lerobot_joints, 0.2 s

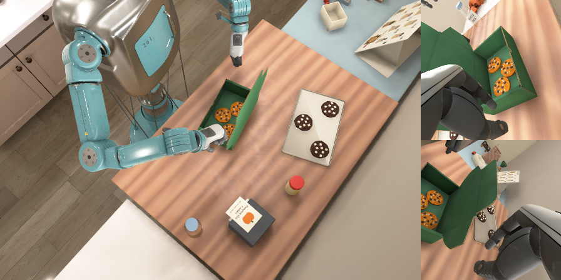R joints 48 50 -29 103 81 -78 -36, 491 -251 1181, 20 -1 -98, 40 92 7, 12, tips 15 28 124, 15 66 125, 6 44 74. L joints 19 34 -24 123 52 -85 -29, 379 161 1050, 12 10 -99, -35 93 5, 12, tips 15 -28 125, 15 -66 125, 7 -44 74. Torso joints 474. Base. Camera 674 -604 2250, -18 31 -93, 89 46 -2
{"right_j1.pos": 47.6, "right_j2.pos": 49.9, "right_j3.pos": -28.9, "right_j4.pos": 102.6, "right_j5.pos": 81.0, "right_j6.pos": -77.6, "right_j7.pos": -35.9, "right_grip.pos": 13, "right_thumb_x.pos": 15.4, "right_thumb_y.pos": 27.6, "right_thumb_z.pos": 124.2, "right_index_x.pos": 15.2, "right_index_y.pos": 66.0, "right_index_z.pos": 125.4, "right_middle_x.pos": 6.2, "right_middle_y.pos": 43.6, "right_middle_z.pos": 74.5, "left_j1.pos": 18.5, "left_j2.pos": 33.8, "left_j3.pos": -23.7, "left_j4.pos": 123.2, "left_j5.pos": 52.5, "left_j6.pos": -84.8, "left_j7.pos": -28.8, "left_grip.pos": 13, "left_thumb_x.pos": 15.2, "left_thumb_y.pos": -27.5, "left_thumb_z.pos": 124.7, "left_index_x.pos": 15.2, "left_index_y.pos": -66.0, "left_index_z.pos": 125.4, "left_middle_x.pos": 6.5, "left_middle_y.pos": -43.6, "left_middle_z.pos": 74.0, "t1.pos": 474.2, "forward.pos": 0.0, "left.pos": 0.0, "turn_left.pos": 0.0}

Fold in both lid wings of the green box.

{"right_j1.pos": 50.7, "right_j2.pos": 47.1, "right_j3.pos": -31.8, "right_j4.pos": 98.9, "right_j5.pos": 83.5, "right_j6.pos": -81.8, "right_j7.pos": -47.0, "right_grip.pos": 13, "right_thumb_x.pos": 15.5, "right_thumb_y.pos": 27.3, "right_thumb_z.pos": 124.3, "right_index_x.pos": 15.2, "right_index_y.pos": 66.5, "right_index_z.pos": 124.9, "right_middle_x.pos": 6.1, "right_middle_y.pos": 43.6, "right_middle_z.pos": 73.8, "left_j1.pos": 27.2, "left_j2.pos": 33.0, "left_j3.pos": -27.2, "left_j4.pos": 116.0, "left_j5.pos": 60.1, "left_j6.pos": -88.3, "left_j7.pos": -39.2, "left_grip.pos": 13, "left_thumb_x.pos": 14.6, "left_thumb_y.pos": -27.7, "left_thumb_z.pos": 125.0, "left_index_x.pos": 15.0, "left_index_y.pos": -66.4, "left_index_z.pos": 125.5, "left_middle_x.pos": 6.5, "left_middle_y.pos": -43.6, "left_middle_z.pos": 74.1, "t1.pos": 474.2, "forward.pos": 0.0, "left.pos": 0.1, "turn_left.pos": 0.0}
